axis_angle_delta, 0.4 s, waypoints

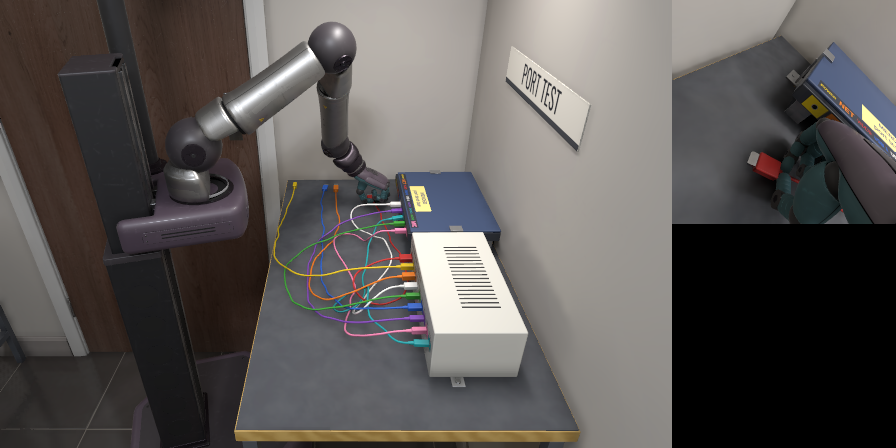R 531 178 -4, 1 0 -100, 99 -14 1, 0, tips 18 37 106, 19 52 107, 6 44 69, -10 40 61, -21 39 55. Base. Camera 104 -1018 710, 21 82 -52, 97 -26 -1

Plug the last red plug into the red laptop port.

position: -0.8 0.2 1.1; gripper: 0.0; thumb: 0.1 1.1 -0.6; index: 0.2 -1.0 -0.6; middle: 0.0 0.0 -0.5; ring: 0.0 0.1 -0.5; little: 0.0 0.1 -0.3
